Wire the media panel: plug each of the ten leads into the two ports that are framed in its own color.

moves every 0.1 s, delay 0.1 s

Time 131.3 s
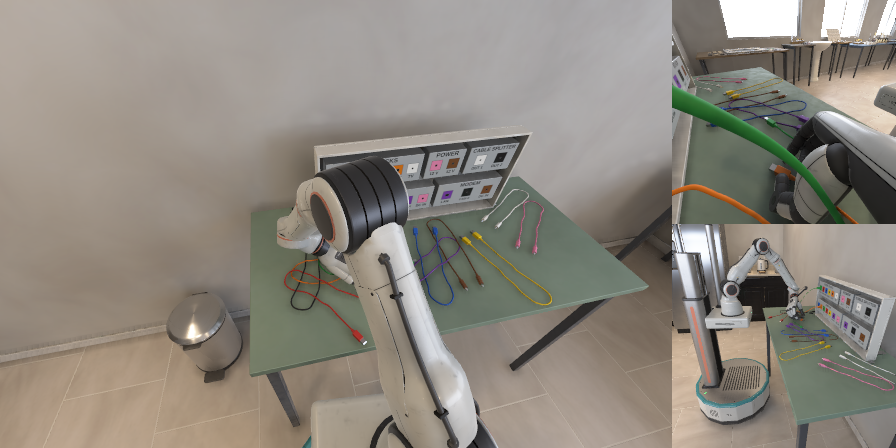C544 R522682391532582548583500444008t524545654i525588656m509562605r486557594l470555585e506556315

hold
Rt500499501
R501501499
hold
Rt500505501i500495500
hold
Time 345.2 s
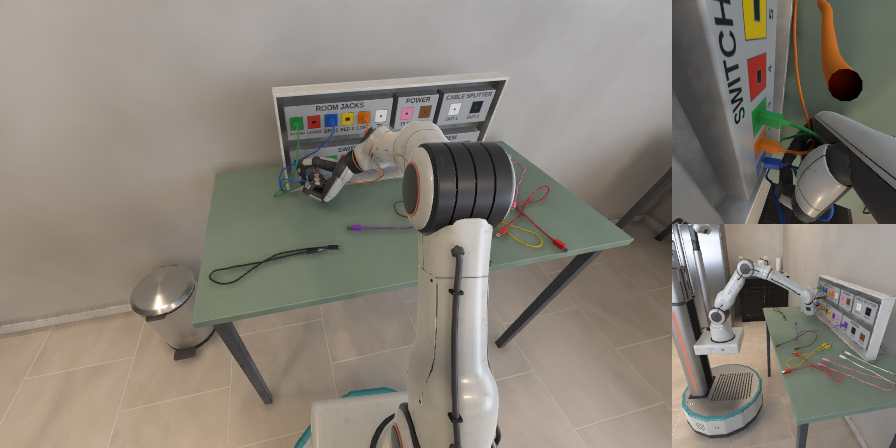C544 R468621431404501527500600498000t523559652i527573653m510564589r486560580l469559572e533548314

R501492507
R499493506
R497496506
R498499507
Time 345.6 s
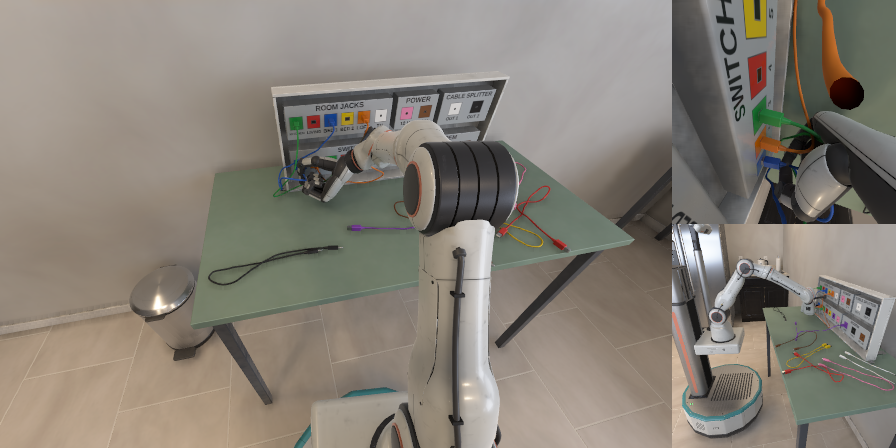C544 R467621429404501527500600498000t523560652i527573653m510564589r486560580l469559572e533548312

R501501508
R505500508
R508499508
R509497508
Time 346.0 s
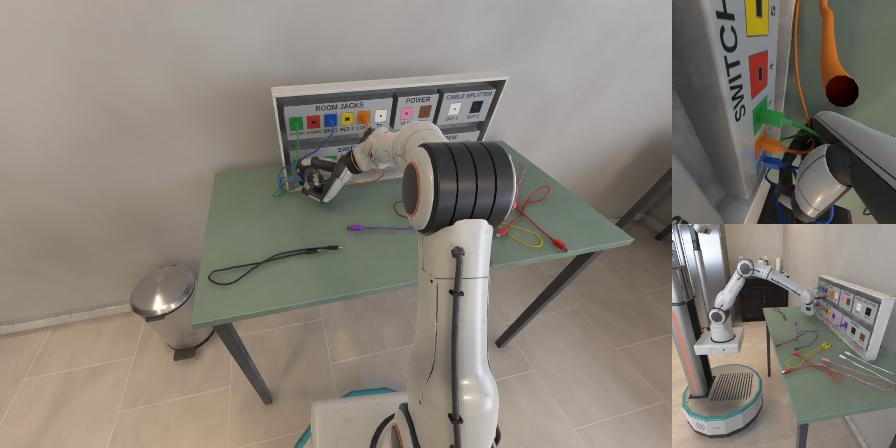C544 R467621430404500527500600499000t523560652i527573653m510564589r486560580l469559572e533548313

R509495508
R505493507
R502492507
R499494506
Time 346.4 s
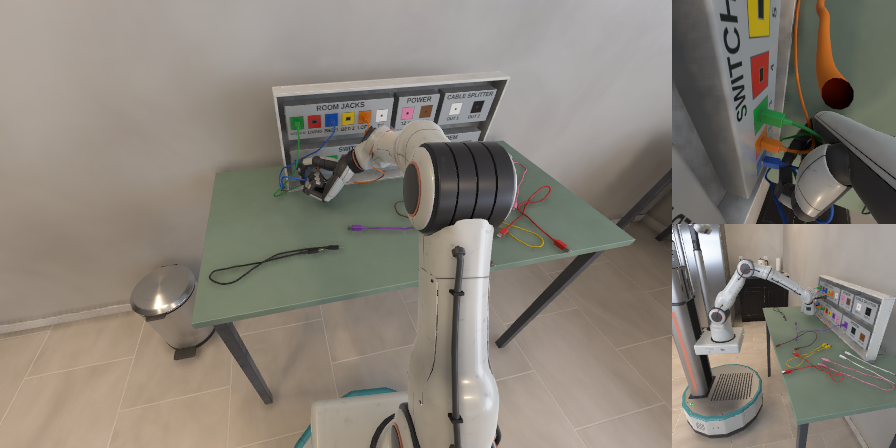C544 R468621430404500526500600499000t523560652i527573653m510564589r486560580l469559572e533548313

R498496506
R501497506
R504497507
R505497507
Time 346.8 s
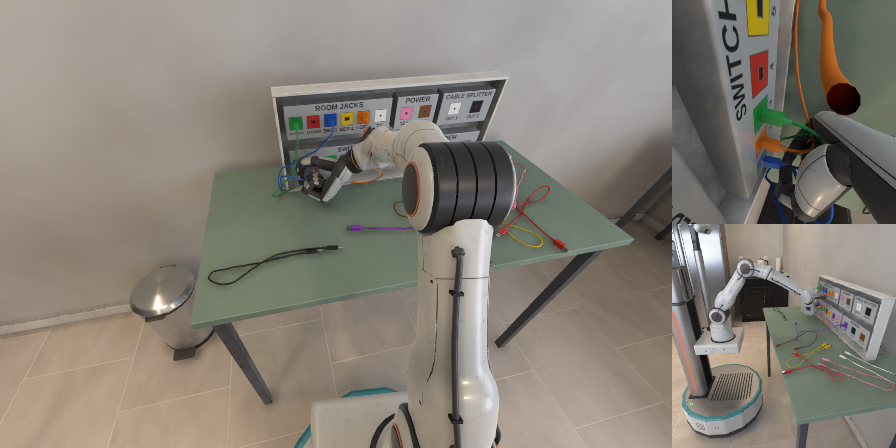C544 R467621430404500526500600499000t523560652i527573653m510564589r486560580l469559572e533548313

hold
hold
R501494509
R499492510
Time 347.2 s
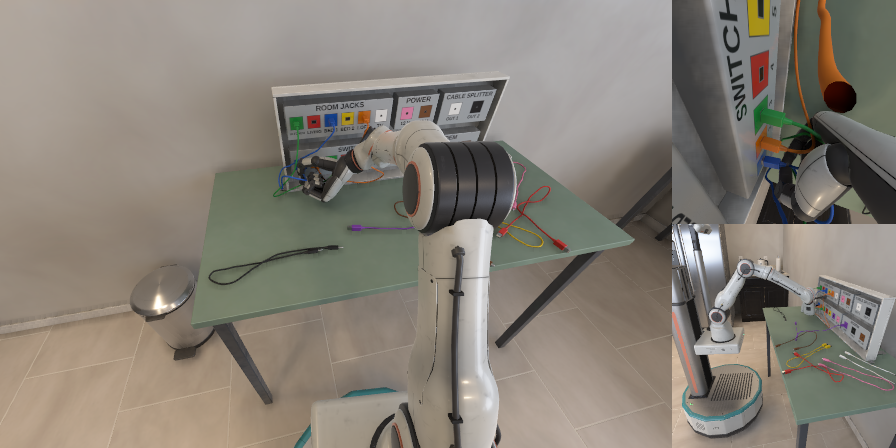C544 R467621430404501526500600499000t523560652i527573653m510564589r486560580l469559572e533548313

R496493510
R494497508
R498501507
R501503507i506473482r499501499
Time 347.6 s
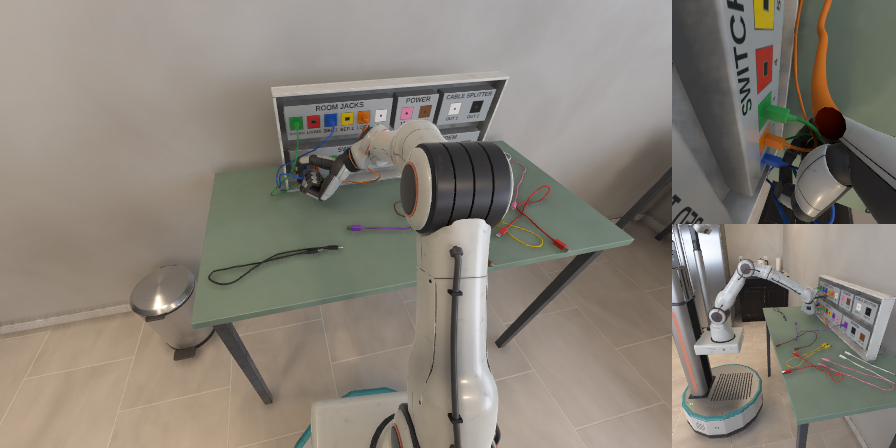C544 R466621431404500527500600499000t523560652i527573653m510564589r486560580l469559572e532548313

R505503508
R509502509
R510499509i506473481
R510496509t506528481
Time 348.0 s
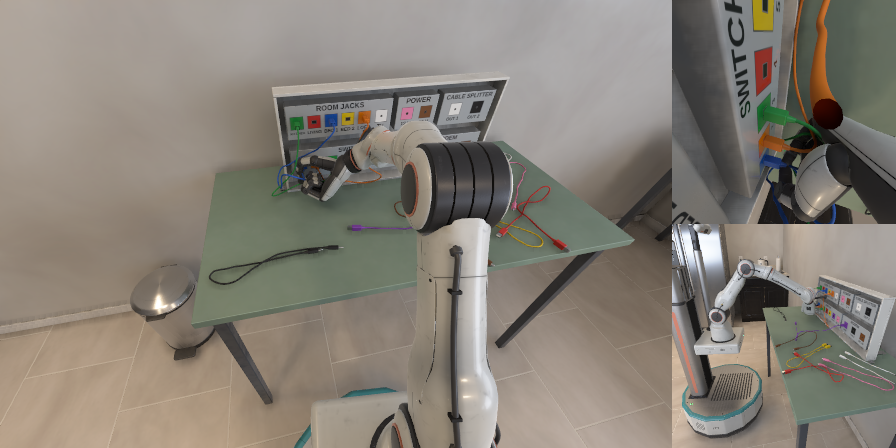C544 R467621431404500527500600499000t523560652i527572654m510564589r485561579l469559572e533548314

R506494509i506472480
R501493508
R498495507
R497497507
